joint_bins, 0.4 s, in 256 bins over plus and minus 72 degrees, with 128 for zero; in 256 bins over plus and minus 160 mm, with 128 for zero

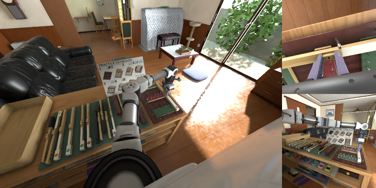R joints 12 85 91 63 94 86 15, 711 -450 75, 0 -1 -100, -100 -1 0, 28. Torso joints 632. Base. Camera 245 -30 665, 65 -25 -72, -37 -93 0

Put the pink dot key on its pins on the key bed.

128 128 128 128 128 128 128 99 128 128 128 128
